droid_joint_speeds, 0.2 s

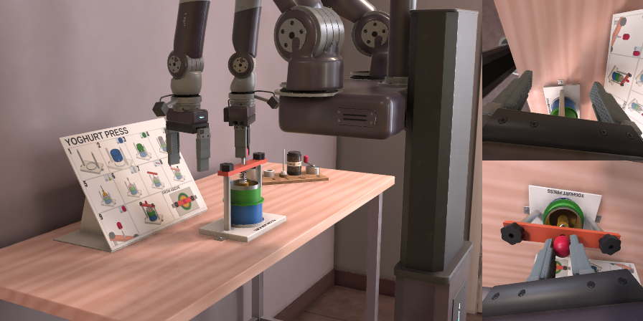R joints -18 49 -4 129 -5 6 6, 371 -92 203, 0 -1 -100, -30 95 -1, 26. L joints -10 29 29 109 1 13 -96, 385 132 214, 0 0 -100, 96 -27 0, 94. Torso joints 936. Base. Camera -441 1308 506, 49 -85 -20, -86 -50 0

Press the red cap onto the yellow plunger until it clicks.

[0.02, 0.03, 0.01, -0.02, 0.08, -0.03, -0.14, 0.52, 0.00, 0.00, 0.00, 0.00, 0.00, 0.00, 0.00, 0.00, 0.000, 0.000, 0.000, 0.00]
